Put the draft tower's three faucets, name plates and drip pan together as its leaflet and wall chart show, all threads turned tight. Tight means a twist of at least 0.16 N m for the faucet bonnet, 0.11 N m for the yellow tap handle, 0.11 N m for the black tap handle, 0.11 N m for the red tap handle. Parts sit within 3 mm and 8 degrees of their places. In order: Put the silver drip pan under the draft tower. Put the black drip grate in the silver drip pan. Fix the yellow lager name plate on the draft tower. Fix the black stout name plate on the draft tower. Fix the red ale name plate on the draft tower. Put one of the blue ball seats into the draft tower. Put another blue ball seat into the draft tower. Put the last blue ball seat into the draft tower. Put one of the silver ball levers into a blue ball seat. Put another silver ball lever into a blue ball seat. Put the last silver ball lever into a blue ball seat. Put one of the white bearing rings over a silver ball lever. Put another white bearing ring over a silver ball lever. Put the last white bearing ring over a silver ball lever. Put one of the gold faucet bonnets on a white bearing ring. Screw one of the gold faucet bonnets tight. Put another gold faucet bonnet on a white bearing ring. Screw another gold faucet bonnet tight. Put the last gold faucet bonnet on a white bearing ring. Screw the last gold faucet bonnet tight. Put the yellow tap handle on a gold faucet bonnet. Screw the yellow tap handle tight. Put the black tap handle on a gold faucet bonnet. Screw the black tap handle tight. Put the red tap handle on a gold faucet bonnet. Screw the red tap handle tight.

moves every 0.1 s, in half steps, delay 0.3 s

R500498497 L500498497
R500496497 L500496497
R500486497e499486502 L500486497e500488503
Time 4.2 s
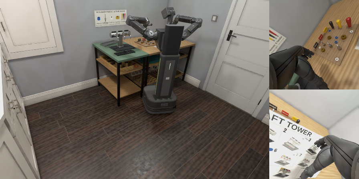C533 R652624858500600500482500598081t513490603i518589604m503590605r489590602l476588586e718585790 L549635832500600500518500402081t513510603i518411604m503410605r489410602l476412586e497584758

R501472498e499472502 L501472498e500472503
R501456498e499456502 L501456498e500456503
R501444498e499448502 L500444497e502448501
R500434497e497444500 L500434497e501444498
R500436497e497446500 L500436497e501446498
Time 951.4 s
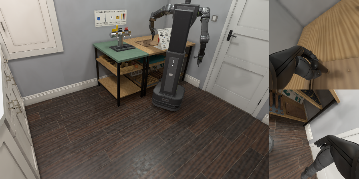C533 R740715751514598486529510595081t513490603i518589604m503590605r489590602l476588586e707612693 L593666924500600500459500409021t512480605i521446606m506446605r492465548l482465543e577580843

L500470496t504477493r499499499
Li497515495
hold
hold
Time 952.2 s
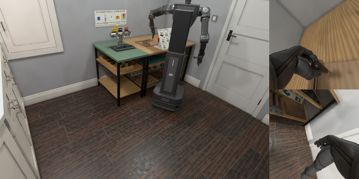C533 R740715751514598486529510595081t513490603i518589604m503590605r489590602l476588586e707611693 L593660923500600500459500409021t513480605i522446606m505447605r491464547l482465543e573573843

L551406480513514499500
L560394475513514499500
L565388473515516500500
L570386472515516500500
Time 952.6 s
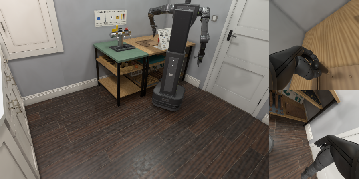C533 R740715751514598486529510595081t513490603i518589604m503590605r489590602l476588586e707611693 L597652923500600504455504411020t513480605i522446606m505447605r491464547l482465543e570567843

L572386471517518500500
L576386473518518499500t504477492i496516494m500508497
L578388473520518499500
L578394473520518499500
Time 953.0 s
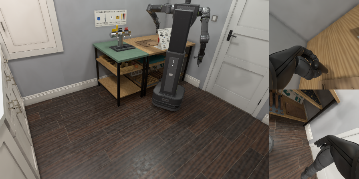C533 R740715751514598486529510595081t513490603i518589604m503590605r489590602l476588586e707611693 L608633919500599513447511416020t513480605i522446606m505447605r491464547l482465543e563556840

L576402473517518500500
L571412475517518500500
L564424476515516500500
L556436480513514499500
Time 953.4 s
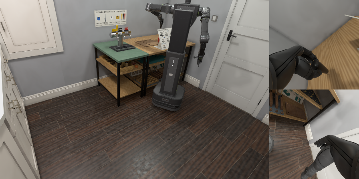C533 R740715751514598486529510595081t513490603i518589604m503590605r489590602l476588586e707611693 L623613915503597525438521425021t513480604i521446606m505447605r491464547l482465543e558551836

L546450482511510500500
L531468489
L516484493503504499500
hold
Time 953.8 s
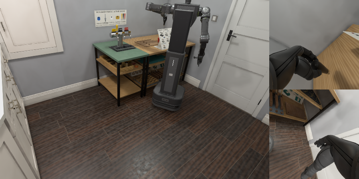C533 R740715751514598486529510595081t513490603i518589604m503590605r489590602l476588586e707611693 L632603912505595532432527431021t513480604i521446606m505447605r491464547l482465543e558550835

hold
hold
B499500501
B494503509
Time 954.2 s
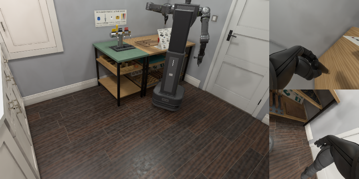C533 R740715751514598486529510595081t513490603i518589604m503590605r489590602l476588586e707611693 L635600912506594534431528434021t513480604i521446606m505447605r491464547l482465543e559550836

B484509524
B473514541
Lt502477493m500507498 B464518555
B459521564
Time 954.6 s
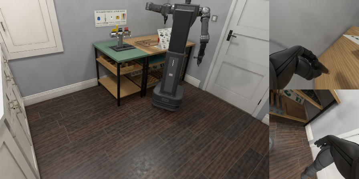C533 R738715752514598486526510596081t513490603i518589604m503590605r489590602l476588586e706611693 L628600910504594533433527431021t513480604i521446606m505447605r491464547l482465543e553550831

B457522566
B458521563
B463518556
B472514543
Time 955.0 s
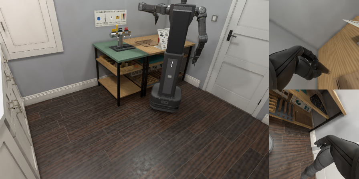C533 R722715753517598489510510599081t513490603i518589604m503590605r489590602l476588586e702611691 L588600891500594534444528422021t513480604i521446606m505447605r491464547l482465543e532550808

B483509527
B493505513
B497509513
B494519526
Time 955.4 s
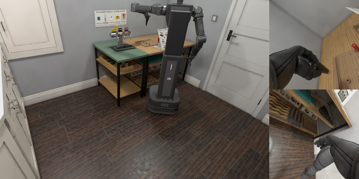C533 R708714753518598491495509599081t513490603i518589604m503590605r490590602l476588586e697611689 L555600869495594534457529415021t512480604i521446606m505447605r491464547l482465543e510550776

B489531543
B485540557
B483546564
B482547566
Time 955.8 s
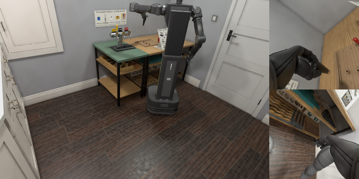C533 R701716757518598492489510599081t513490603i518589604m503590605r489590602l476588586e694611690 L542600864491594533462527412021t512480604i521446606m505447605r491464547l482465543e502550766

B484544562
B487537553
L514496503499500503500 B490528540
L510496501 B494517523
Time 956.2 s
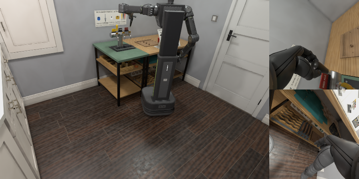C533 R671714762520598496471510595081t513490603i518589604m503590605r490590602l476588586e679611696 L493600836486594531480528406021t512480604i521446606m505447605r491464547l482465543e477550736

hold
hold
Lt504477493i497517494
hold
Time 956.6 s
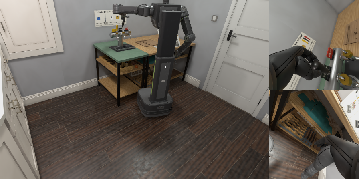C533 R656714763520598498461510592081t513490603i518589604m503590605r489590602l476588586e669611699 L472600819483594530489528405021t512480604i521446606m505447605r491464547l482465543e463550713

L495500496
hold
hold
hold
